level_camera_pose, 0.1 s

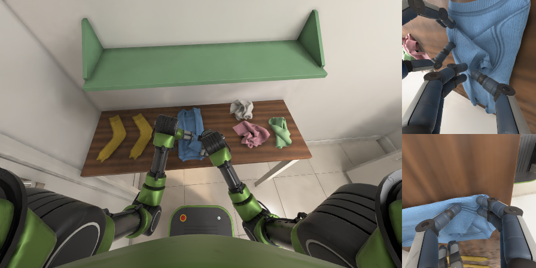R 10 718 346, -18 98 4, -6 3 -100, 27, tips 0 -22 145, 12 21 146, -12 21 146. L -65 682 394, 55 80 26, -84 52 17, 5, tips 0 12 145, 12 -11 147, -12 -10 147. Base. Camera 1541, 0 85 52, 100 0 0
R503680336482598504494503400027t500500500i500500500m500500500 L484671348555580526416552517005t500500500i500500500m500500500 B500500500

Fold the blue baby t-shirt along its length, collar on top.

R503680336482598504494503400026i500500501 L486673349555580526416552517006t500501500
